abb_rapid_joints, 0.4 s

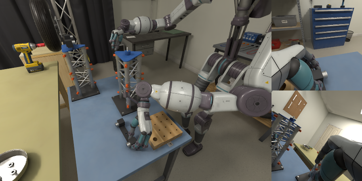R joints 3 55 8 99 118 -46 -68, 599 -443 973, 41 41 -82, 58 58 57, 11, tips 21 36 153, 23 81 155, 9 54 92. L joints 33 17 -41 85 -20 -99 141, 689 209 728, 50 8 -86, 15 -99 -1, 26, tips 21 -34 153, 33 -81 155, 9 -81 154. Torso joints 546. Base. Camera 797 528 1283, -29 -75 -60, -93 36 -1
T_ROB_R: MoveAbsJ [2.6,55.3,8.3,99.2,117.7,-46.3,-68.0], vmax, fine, tool0;
T_ROB_R: g_MoveTo 11.1;
T_ROB_R: Set_thumb [21.4,35.9,153.0];
T_ROB_R: Set_index [23.2,80.8,155.0];
T_ROB_R: Set_middle [8.9,54.0,92.4];
T_ROB_L: MoveAbsJ [33.0,16.6,-40.8,84.9,-20.3,-99.3,141.3], vmax, fine, tool0;
T_ROB_L: g_MoveTo 26.1;
T_ROB_L: Set_thumb [21.3,-34.1,152.8];
T_ROB_L: Set_index [33.1,-80.5,154.5];
T_ROB_L: Set_middle [8.6,-80.5,154.0];
Set_torso [546.0];
Set_base [0.0,0.0,0.0];

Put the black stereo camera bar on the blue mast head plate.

T_ROB_R: MoveAbsJ [2.5,55.3,8.2,99.2,117.7,-46.3,-68.1], vmax, fine, tool0;
T_ROB_R: g_MoveTo 11.2;
T_ROB_R: Set_thumb [21.3,36.0,153.0];
T_ROB_R: Set_index [23.1,80.7,155.0];
T_ROB_R: Set_middle [8.9,54.2,93.1];
T_ROB_L: MoveAbsJ [32.9,20.7,-41.1,94.2,-17.4,-100.9,134.4], vmax, fine, tool0;
T_ROB_L: g_MoveTo 11.2;
T_ROB_L: Set_thumb [24.6,-61.5,144.0];
T_ROB_L: Set_index [31.4,-65.7,149.7];
T_ROB_L: Set_middle [8.0,-67.7,149.1];
Set_torso [546.8];
